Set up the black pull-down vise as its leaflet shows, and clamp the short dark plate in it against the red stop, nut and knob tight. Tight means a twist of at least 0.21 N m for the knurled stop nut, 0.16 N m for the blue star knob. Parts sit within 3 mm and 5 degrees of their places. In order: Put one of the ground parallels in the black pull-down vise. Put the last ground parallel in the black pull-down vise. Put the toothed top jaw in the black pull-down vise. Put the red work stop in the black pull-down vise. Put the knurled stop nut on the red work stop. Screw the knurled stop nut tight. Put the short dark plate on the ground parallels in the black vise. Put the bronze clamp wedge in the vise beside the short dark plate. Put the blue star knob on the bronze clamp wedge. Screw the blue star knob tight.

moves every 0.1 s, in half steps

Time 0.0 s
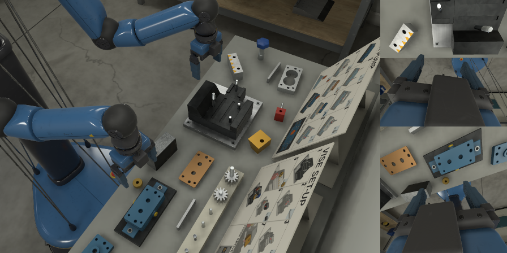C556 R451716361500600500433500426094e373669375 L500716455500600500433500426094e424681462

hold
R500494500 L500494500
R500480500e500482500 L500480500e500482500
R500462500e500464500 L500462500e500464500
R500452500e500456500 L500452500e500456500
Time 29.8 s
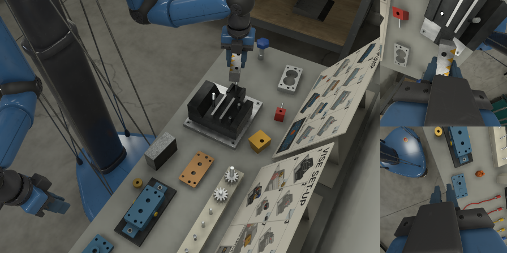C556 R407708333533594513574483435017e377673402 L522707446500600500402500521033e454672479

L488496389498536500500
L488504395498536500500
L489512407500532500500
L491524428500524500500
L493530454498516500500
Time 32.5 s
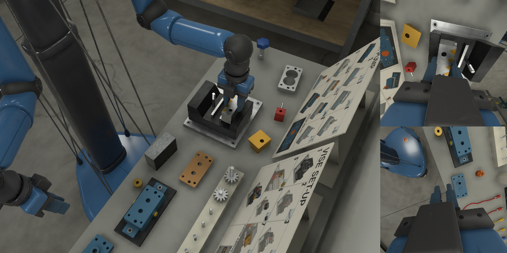C556 R407708333533593513574483435017e377673402 L519720418499600500414500552033e460671470

hold
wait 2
L498498500
L498506500
L498510502
L498512502
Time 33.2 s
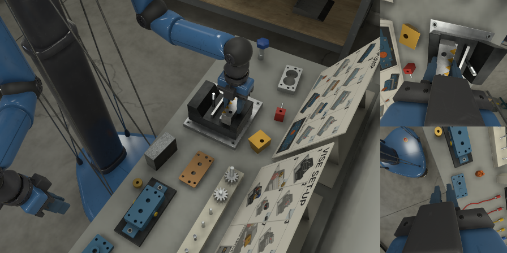C556 R407708333533593513574483435017e377673402 L519723418500600499414500552033e460671470

L498508502502500500500
L498508502502500500514
L498502502500500500511
hold
hold
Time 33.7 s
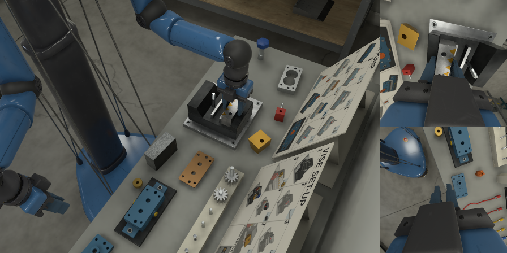C556 R407708333533593513574483435017e377672402 L519724418500600500414500552046e459671470

hold
L500500500
hold
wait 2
L500484500
L504464500
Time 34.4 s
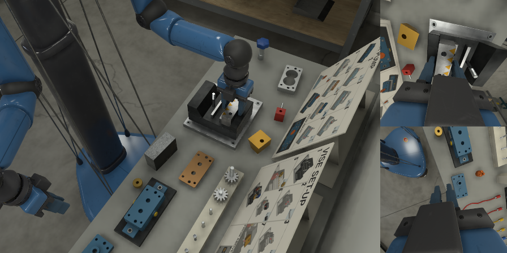C556 R407708333533593513574483435017e377673402 L519723418500600500414500552044e460671470

L518446503500498500500
L536440505502496500504
L565458509502492500500
L589486513500488500500
L603510514500484500500
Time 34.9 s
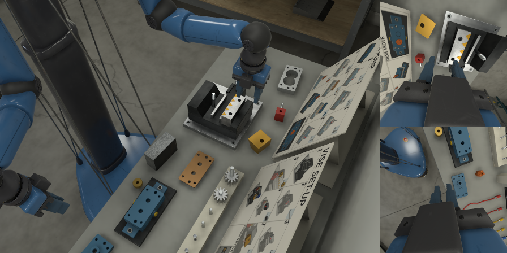C556 R407708333533593513574483435017e377673402 L533712420500600500411500547046e469668466

L605528514500484500500
L595544513500488500500
L579554512500490498500
L555558508500492498500
L534556503500494498500
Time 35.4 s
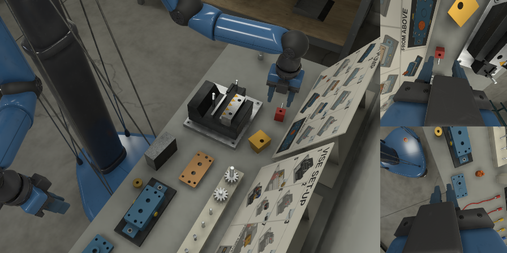C556 R407708333533593513574483435017e377673402 L556725423499600500407499536048e487660460

L516540501
L504522502
L500510500
hold
hold
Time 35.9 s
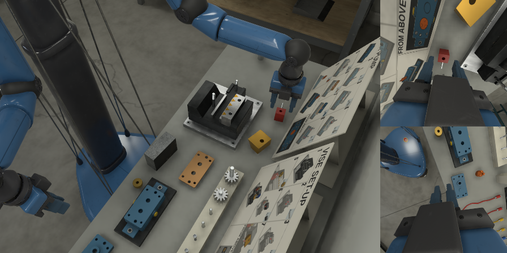C556 R407708333533593513574483435017e377673402 L559731423500600500406500535048e489658460

hold
L500506500
L500514500
L500524500
L498532500
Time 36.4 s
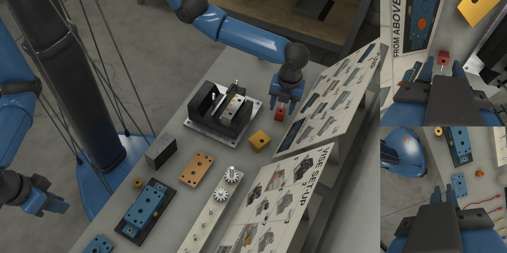C556 R407708333533593513574483435017e377673402 L559735423500600500406500535048e490658459

L500534500
L500532500
L500522500
L500512500
hold
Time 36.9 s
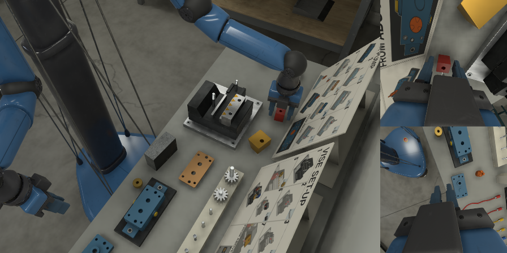C556 R407708333533593513574483435017e377673402 L559741423500600500406500535048e492656458

hold
L500500500500500498460
L500500500500500500460
L498500500500500500460
hold
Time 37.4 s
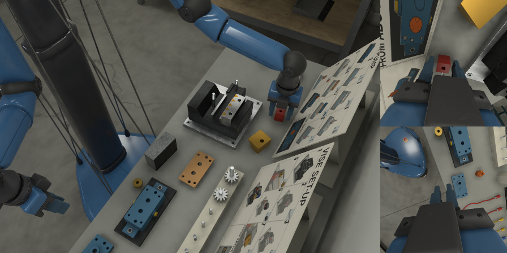C556 R407708333533593513574483435017e377673402 L558742423500600500406500535038e492656458

L500500500500500500460
L500498500500500500469
L500498500
L500492500
L500482500
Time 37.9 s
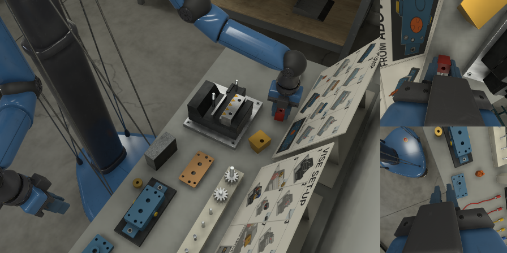C556 R407708333533593513574483435017e377673402 L559740423500600500406500535030e492656458

L500468500
L500458500
L500460500
L498472500
L498486500
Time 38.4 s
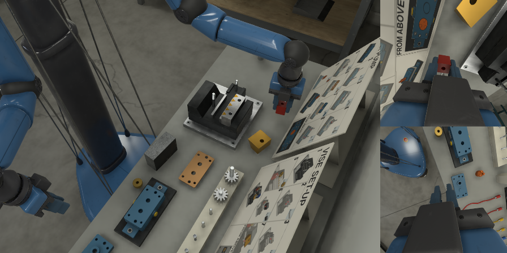C556 R407708333533593513574483435017e377673402 L558732423500600500406500535030e489658460

L500494500
hold
hold
L498484502500494500500
L494464502500488500500
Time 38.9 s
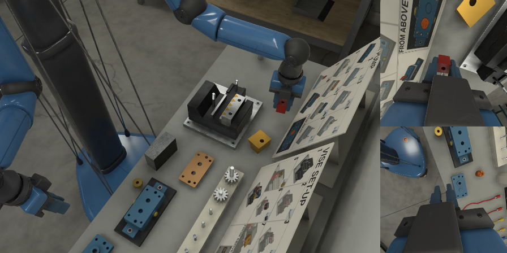C556 R407708333533593513574483435017e377673402 L559730423500600500406500533030e489659460

L486446507500472500500
L481438511500454500500
L473444514500438500500
L469456516500426502500
L467468518500422502500
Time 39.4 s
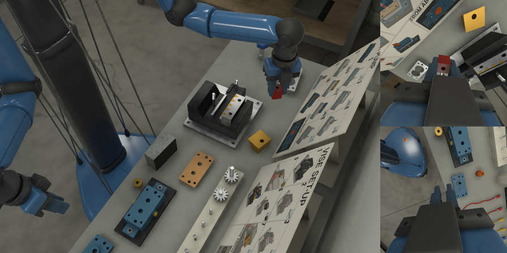C556 R407708333533593513574483435017e377673402 L552715427500600500402500479030e482663463

L467478518500422502500
L467484518500422500500
L467488518500420500500
L467492516500420500500
L467494516500422500500
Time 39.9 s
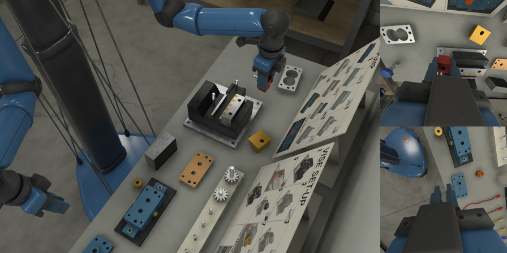C556 R407708333533593513574483435017e377673402 L544711431501600500438500422030e474667468

L467494516500422500500
L467494518500422502500
L467496518500422502500
L467496518500422500500
L467496516500420500500
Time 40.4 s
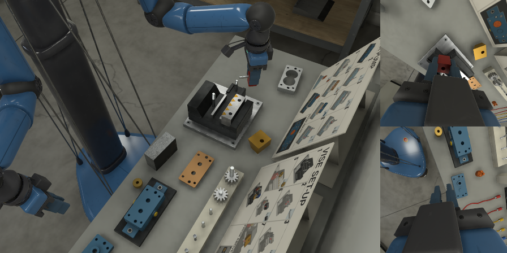C556 R407708333533593513574483435017e377673402 L534710436500600500515500401030e466670472

L467496516500420500500
L467498518500422500500
L467498518500424500500
L469502516500428500500
L475506514500438500500
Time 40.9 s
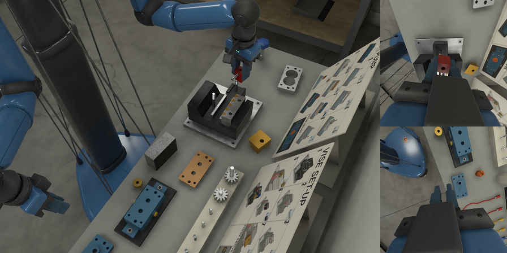C556 R407708333533593513574483435017e377673402 L525710441500600500576500435030e457672476

L483508509500458500500
L490508505500476500500
R500500500 L496504502
hold
L500500500
hold
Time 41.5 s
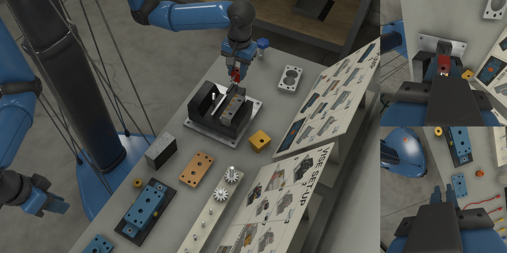C556 R407708333533593513574483435017e377673402 L523712442500600500586500448030e454672478

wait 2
L500500500
L500502500
L500506500500498502500
L500510500
L500510500498500500500
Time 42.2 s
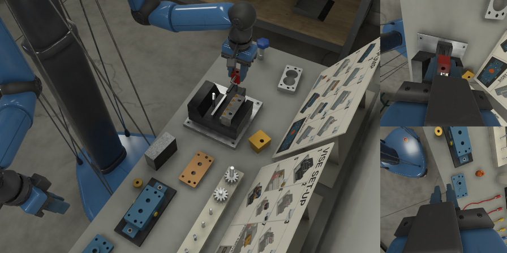C556 R407708333533593513574483435017e377673402 L523714442499600500586501449030e455672478

L500510500
L500508502
hold
L500502500
hold
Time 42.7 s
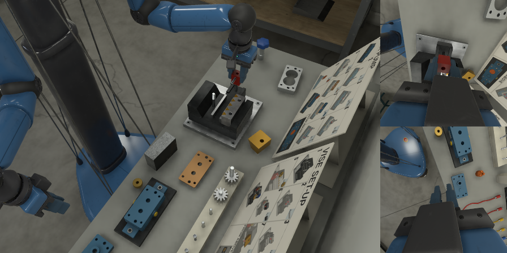C556 R407708333533593513574483435017e377673402 L524715442500600500586500449030e454672478

hold
hold
L500504500
L500510500
L498518500
L498526500
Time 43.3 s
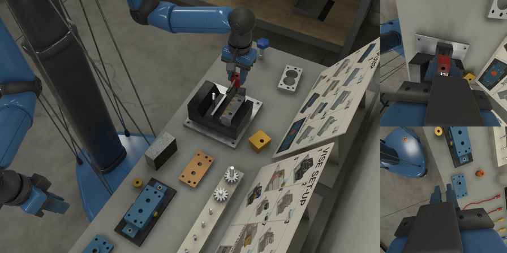C556 R407708333533593513574483435017e377673402 L523718442500600500586500449030e454672478

L500532500
L500532500
L500526500
L500520500
L500514500
